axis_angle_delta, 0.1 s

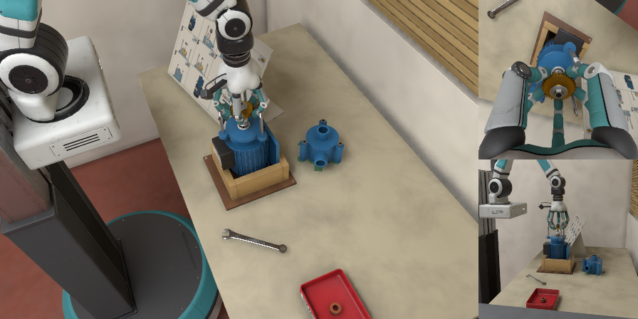R 450 -93 252, 0 0 -100, 48 88 0, 53, tips 0 -33 147, 33 -11 147, 21 29 146, -20 28 147, -31 -10 146. Base. Camera 230 -786 973, 17 60 -78, 93 -37 -8

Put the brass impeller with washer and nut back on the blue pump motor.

position: 0.0 0.0 -0.6; gripper: 3.8; thumb: 0.0 1.5 -0.6; index: -2.0 0.8 -0.8; middle: -1.1 -1.6 -0.8; ring: 1.4 -1.6 -0.9; little: 1.7 0.4 -0.7
base: 0.0 0.0 0.0
